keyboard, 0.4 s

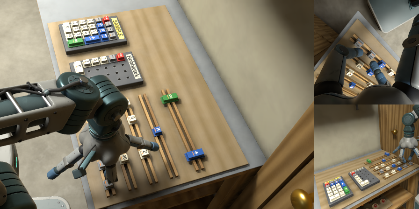R -45 794 379, 0 100 1, -33 -1 94, 30, tips 0 -25 157, 124 0 139, 0 25 158, -124 0 138. Camera 865, 8 82 57, 100 -10 0

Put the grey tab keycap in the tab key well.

> d8 f12 s29
